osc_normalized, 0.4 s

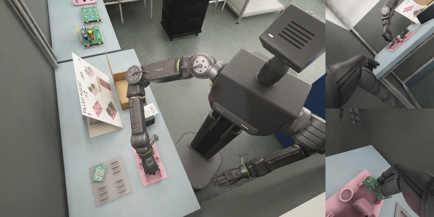R 428 -158 927, 1 3 -100, 38 93 3, 0, tips 13 34 104, 18 44 105, 3 45 105, -11 41 102, -23 41 92. L 241 130 904, 37 -28 -88, -75 47 -47, 81, tips 13 10 103, 18 -89 104, 3 -90 105, -11 -90 102, -24 -88 86. Base. Camera 577 -49 1839, -43 -28 -86, -63 77 7

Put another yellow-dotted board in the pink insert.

[-0.001, 0.001, -0.095, 0.000, 0.000, 0.000, 1.00, 0.000, 0.000, 0.000, 0.000, 0.000, 0.000, 0.000, 0.000, 0.000, 0.000, 0.000, 0.000, 0.000, 0.000, 0.000, 0.000, 0.000, 0.000, 0.000, 0.000, 0.000, -1.00, 0.000, 0.000, 0.000, 0.000, 0.000, 0.000, 0.000, 0.000, 0.000, 0.000, 0.000, 0.000, 0.000, 0.000, 0.000, 0.000, 0.000, 0.000]
